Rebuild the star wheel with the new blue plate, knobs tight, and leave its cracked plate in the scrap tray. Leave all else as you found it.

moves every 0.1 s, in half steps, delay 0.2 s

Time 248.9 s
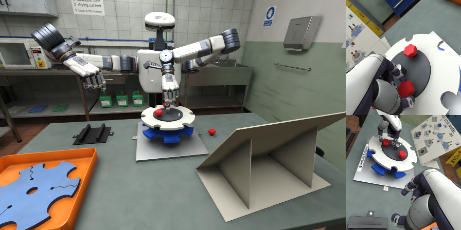C525 R417548405503598517599500483026t515519624i515576626m506543574r490540566l478539560e350526463 L489570427501600500504499600017t517476624i515432625m507457571r490460563l479460557e573503467

L502500500500594502500m500500497r500500497l500500498
L502500498500588502500
L502500498500584502500m500500497r500499497l500500498
L500500498500586500500e515588482
L503500496502592500500e497604467
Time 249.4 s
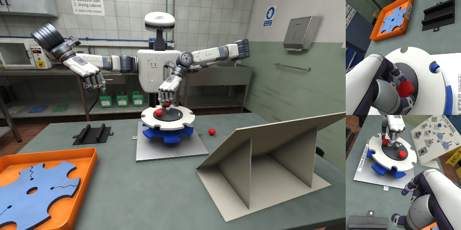C525 R417548405503599517599500483026t515519624i515576626m506543574r490540566l478539560e350526463 L489570427501600499578500563016t516475624i515431625m507457567r490460559l479460553e585513472

L503500496502600500500m500499498r499499499l500499499
L501500496502608500500
L500500498502618500500
L500500498502624500500t498484496m500499499r500499499l500499499e413526439
L500500498502624500500
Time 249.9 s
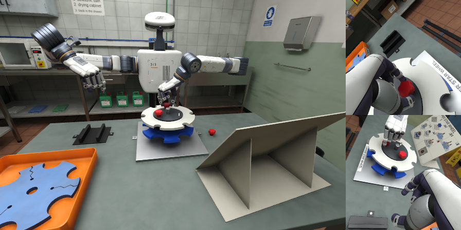C525 R417548405503599517599500483026t515519624i515576626m506543574r490540566l478539560e350526463 L489570427501600499599499483017t517475624i515431625m507456563r490458557l478459552e578532462

L498500498502588500500
L498500498502542498500
L498500498502510498500
Lt496484495r500499500
L498500498
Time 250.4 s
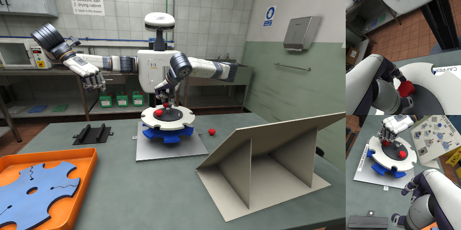C525 R417548405503599517599500483026t515519624i515576626m506543574r490540566l478539560e350527463 L489570427500600499563499422017t517475624i515431625m507455563r490458556l478458551e564535454

L498500498500508500500
L498500498500530500500
L498500498500550500500e458492483
L496500497502558498500e448478481
L496498497500552498500e456468487
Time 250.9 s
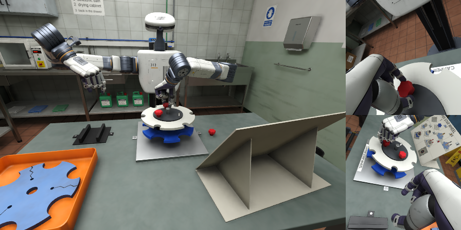C525 R417548405503599517599500483026t515519624i515576626m506543574r490540566l478539560e350526463 L489570427499600499552500415017t516475624i515431625m507455563r490457556l478458551e560535452

L496498499500530498500
hold
hold
hold
Lt497487497i502516496
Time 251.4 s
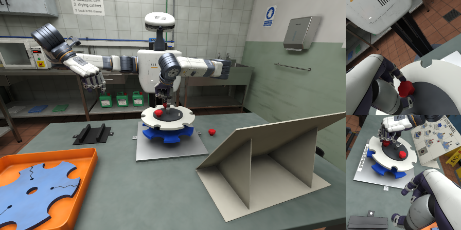C525 R417548405503599517599500483026t515519624i515576626m506543574r490540566l478539560e350526463 L489570427500600500526500403017t516475624i515431625m507455563r490457556l478458551e555531450

L498496500500492500500t499494499i501507499
L498498500500452500500t500501500i500499500
L498500500500406500500t500502500i500497500e578496531
L498500498500378500500t500504500i500496500
L502498500500372500500e602486556
L502498502502374502500i500498500e597478563
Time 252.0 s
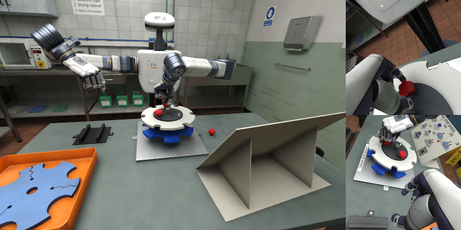C525 R416548405503598517599500483026t515519624i515576626m506543574r490540566l478539560e350526463 L489570426501600499563499422021t516477624i515429625m507455563r490457556l478458551e567530455

L500498502502378502500t500502500i500498500m500501505r500502503l500502504
L498500502500388502500m500502507r500503504l500501503e558444556
L498498502500402502500t499501500m500502507r500502506l501502505e535426548
L498498502500410502500m499500506l500500503
L500498500500414502500m499500505l500500503
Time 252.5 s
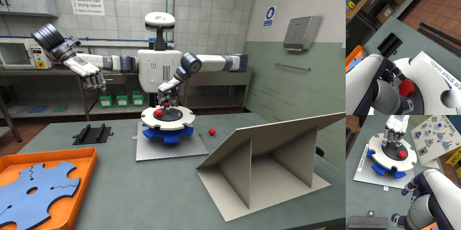C525 R417548405503598517599500483026t515519624i515576626m506543574r490540566l478539560e350526463 L489570426501600500599499514025t516481624i515425626m507457568r490460560l478460554e584519469

L500500500500416502500t500501500r500500502l500500502
L500500500500416502500r500500502
L498500500500412500500r500500502l501500501e474486484
L498500500500406500500r500500502l501500501e470532459
L500500498500416500500e467536454
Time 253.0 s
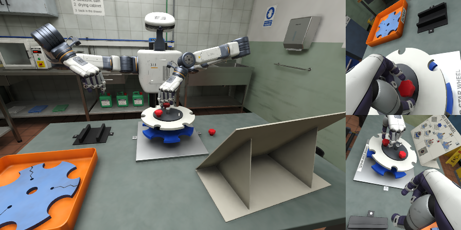C525 R417548405503599517599500483026t515519624i515576626m506543574r490540566l478539560e350526463 L489570427500600500564500577026t515482624i515424626m506457574r490460564l478460558e581505472

L500500498498450500500l500501501
hold
L500500502500498500500
hold
L500500498t500497500i500504500
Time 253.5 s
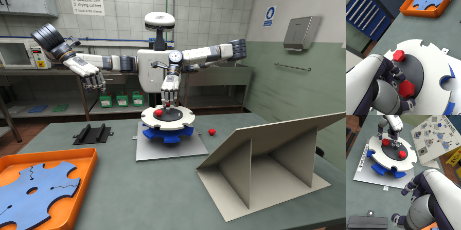C525 R417548405503599517599500483026t515519624i515576626m506543574r490540566l478539560e350526463 L489570427500600499522501597026t515482624i515424626m506457574r490460566l479461559e576509466

Lt500496500i500505500
Lt500496500i500505500
Lt500496500i500506500
Li500506500
Lt500500501i500502499
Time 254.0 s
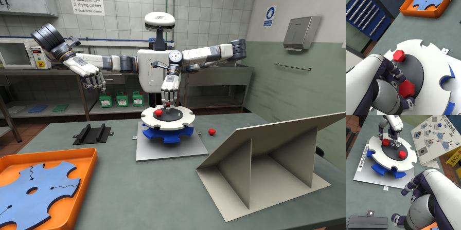C525 R417548405503599517599500483026t515519624i515576626m506543574r490540566l478539560e350526463 L489570427500600500522500597020t515478624i515429626m506457574r490460566l478461559e576510466

Lt501494499i501508498m500500499r500500499l500500499
Lt501486497i502514496m500500497r500500497l501500497
L500500500500502500500t501483495i502517495
L500500500500532500500t501484496m500500497r500500497l501499497
L502500500500568500500t502483496i502517495m500500497r500500497e542524525
L502500500500590500500t501483496m500500497r500500497l500500498e548524530
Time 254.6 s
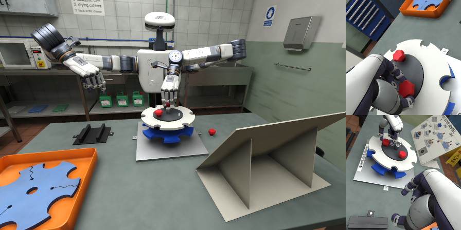C525 R417548405503599517599500483026t515519624i515576626m506543574r490540566l478539560e350526463 L489570427500600500525500597017t515476624i516432625m506457571r490460563l479461557e578511467

L502500502500592500500m500500497r500500497l500500498
L500500502500588500500
L500500500500590502500t496485496m500500497r500499497l500499498e512562492
L500500500500590502500e502592478
L502500500500580502500t495485496i503518496m500500497l500499498e487602469
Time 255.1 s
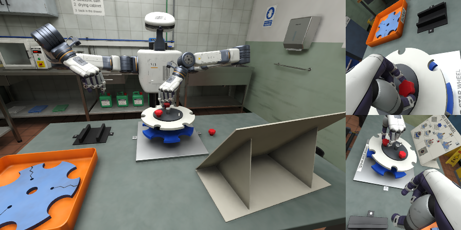C525 R417548405503599517599500483026t515519624i515576626m506543574r490540566l478539560e350526463 L489570427501600500584500555016t519475624i515432625m506457567r490460559l479460553e586520471

L500500500500552500500t494485496i503518495m500499498r499499499
hold
hold
Lt492485496m500499499r500498499l500499499
L502500502500502500500
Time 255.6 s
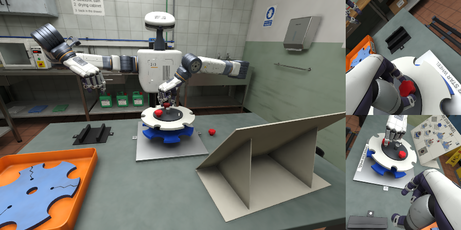C525 R417548405503599517599500483026t515519624i515576626m506543574r490540566l478539560e350526463 L489570426500600500599500513016t520475624i515432625m506456563r490459557l478459551e584533467

L502500502500518500500
L502500500500540500500
L500500500500556500500
L500500500500560500500t492485496
L500500502500546500500
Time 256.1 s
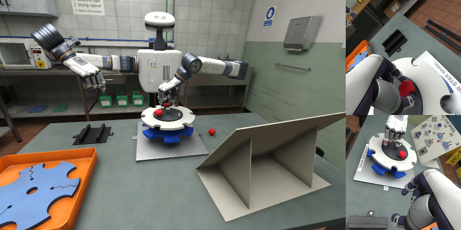C525 R417548405503599517599500483026t515519624i515576626m506543574r490540566l478539560e350526463 L489570426499600500600501497017t519475624i514431625m506455562r490457556l478458550e581536464

L500500498500524500500t491485496i504519495
L501500496
Lt490485496
hold
Lt493490497i501512497
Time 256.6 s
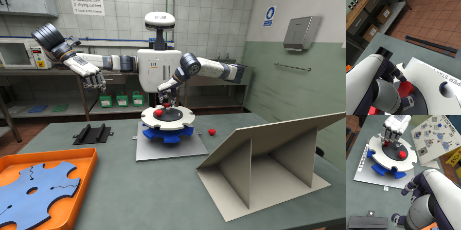C525 R417548405503599517599500483026t515519624i515576626m506543574r490540566l478539560e350526463 L489570427499600500596501471016t518475624i516433625m506455562r490457556l478458550e578538461

L501500494t498498499i500503499
L501498494t500501500i500498500
Lt500504500i501497500
L501492496t499506500i500494500m500500501r500501501l500500501
L500474498t497506500i499494500m500501505r500502503l500502504
L506456499500496498500t497503500i499496500m500502507r500503505l501503504
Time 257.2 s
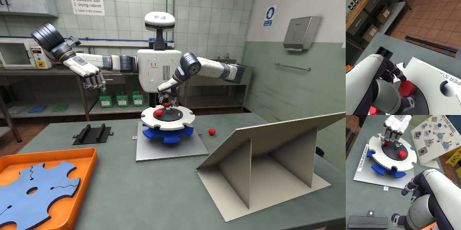C525 R417548405503598517599500483026t515519624i515576626m506543574r490540566l478539560e350526463 L489569427499600500596501471023t519479624i516428626m506455563r490457556l478458551e577537461

L525446496500484500500i499499500m500502508r500501506l501501503e520466515
L554452491500472500500m500500506
L589470487500462500500t499500500m500499504r500500504l500500502
L614490483500454500500r500500502
L629500479500450500500r500500502l500500502e580500582
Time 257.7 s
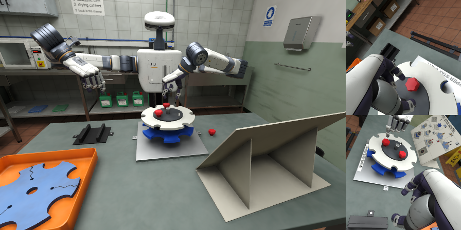C525 R416548405503599517599500483026t515519624i515576626m506543574r490540566l478539560e350526463 L499559425500600500599500487027t516482624i515424626m506457573r490459563l478460555e584532467

L631504479500450500500m500500501r500500502e571498585
L629510481500452498500l500500502
L623524480500452498500
L613548480500450500500
L596572486500452500500l501500501
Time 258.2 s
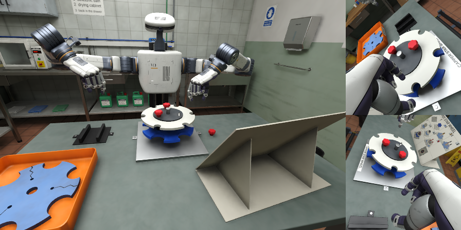C525 R417548405503599517599500483026t515519624i515576626m506543574r490540566l478539560e350527463 L532561420500600500595500530027t515482624i515424626m506457574r490460566l478460558e602533488

L568588491500456498500e527522555
L539592494500460498500e517516541
L517588497500466500500
L504576499500474500500
L500562500498486500500l500501500
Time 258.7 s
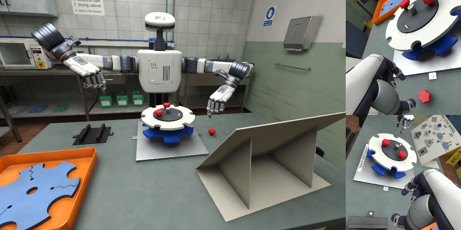C525 R417548405503599517599500483026t515519624i515576626m506543574r490540566l478539560e350526463 L547581417500600501578500563027t515482624i515424626m506457574r490460566l479460559e608539501

L500548500
L500526500
hold
L500498500500500500500
L500498500
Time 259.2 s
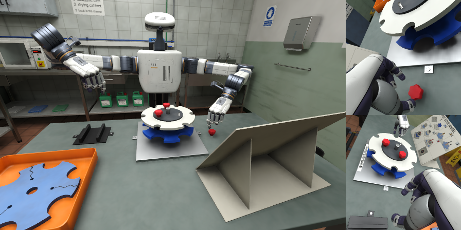C525 R417548405503599517599500483026t515519624i515576626m506543574r490540566l478539560e350526463 L547591417500600500574500568027t515482624i515424626m506457574r490460566l479461559e609542502

hold
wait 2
L500498500
hold
hold
L502500500
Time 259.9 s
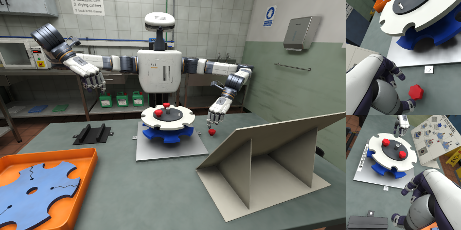C525 R417548405503599517599500483026t515519624i515576626m506543574r490540566l478539560e350526463 L547591417500600500574500568027t515482624i515424626m506457574r490460566l479461559e609542502

hold
hold
L500516502500510500500
L499536504500524500500
L499548504500530500500
L500546500500528500500
